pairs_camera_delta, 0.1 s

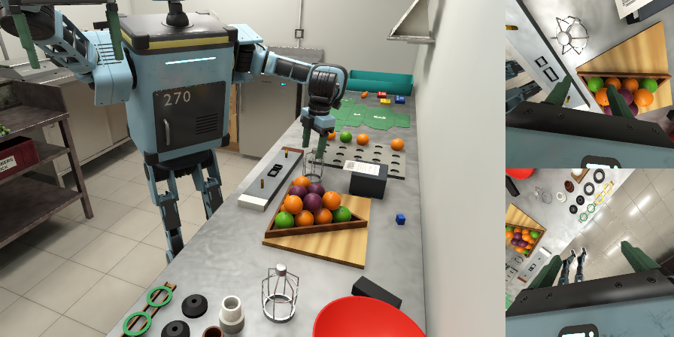R -273 -176 523, 5 91 41, -83 26 -49, 110. L 191 -63 1062, -6 87 48, 45 46 -76, 66. Base. Camera 608, 0 -88 -47

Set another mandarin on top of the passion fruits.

R: position x=+0 y=-1 z=+0 rotation rx=-0.1 ry=+0.0 rz=+0.0 | L: position x=+21 y=-28 z=+43 rotation rx=+0.5 ry=+0.9 rz=+1.6 | base forward=+0 left=+0 turn_left=+0.0
